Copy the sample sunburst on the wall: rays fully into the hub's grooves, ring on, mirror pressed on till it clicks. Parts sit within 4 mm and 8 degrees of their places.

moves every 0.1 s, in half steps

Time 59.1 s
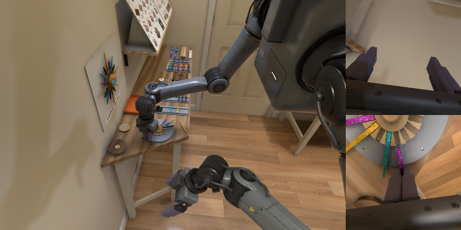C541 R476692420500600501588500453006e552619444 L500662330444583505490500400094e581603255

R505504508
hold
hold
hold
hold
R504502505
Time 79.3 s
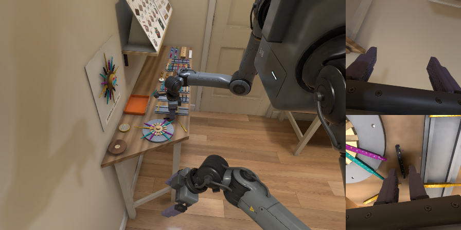C541 R505694466500600500494500600022e582625448 L500662330444583505490500400094e581603255

R480468498
R487480499
hold
hold
hold
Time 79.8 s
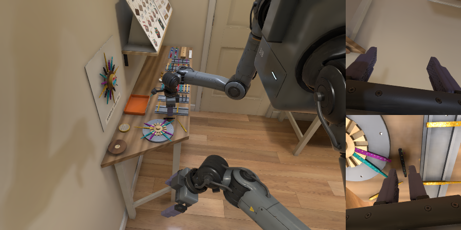C541 R502689466500600500494500600022e577625442 L500662330444583505490500400094e581603255

hold
R507518500
R516534500
R517538503
R507532500e524496533
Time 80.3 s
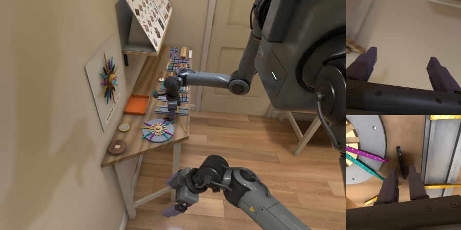C541 R504696466500600500494500600022e582625450 L500662330444583505490500400094e581603255

R501522498
R500514500500500500478
hold
hold
hold
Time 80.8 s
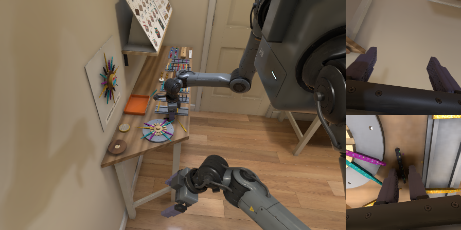C541 R504698466500600500494500600020e583624453 L500662330444583505490500400094e581603255

hold
hold
hold
hold
R499496497500502500500
R499474495500506500500
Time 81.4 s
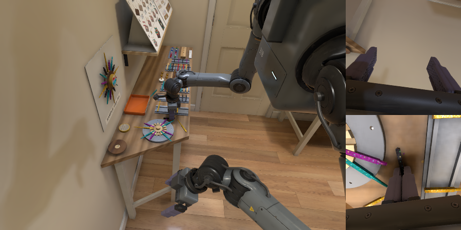C541 R504697466500600500495500600006e583624452 L500662330444583505490500400094e581603255

R497454489500512500500
R491458464500530500500
R486472438500546500500
R482484422501558498500
R481494419500566500500
